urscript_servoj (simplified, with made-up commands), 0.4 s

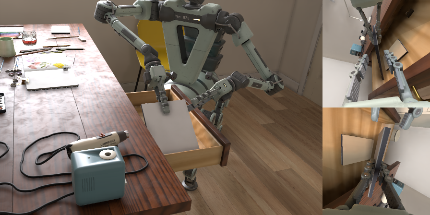R joints 96 14 -108 83 -119 30 -43, 703 154 761, 56 57 -60, 43 43 80, 10. L joints 2 45 -2 118 61 -34 116, 621 234 769, 85 -48 -22, -45 -44 -78, 47. Torso joints 204. Camera 1718 561 1336, -82 -34 -46, -42 91 7
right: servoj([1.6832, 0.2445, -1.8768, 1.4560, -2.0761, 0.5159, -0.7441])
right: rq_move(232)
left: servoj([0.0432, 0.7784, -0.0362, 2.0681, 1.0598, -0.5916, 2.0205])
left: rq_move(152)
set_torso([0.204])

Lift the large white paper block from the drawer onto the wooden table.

right: servoj([1.7089, 0.2234, -1.8851, 1.4281, -1.9796, 0.5301, -0.8074])
right: rq_move(244)
left: servoj([0.1679, 0.7021, -0.1320, 1.9772, 0.9990, -0.6111, 2.0137])
left: rq_move(190)
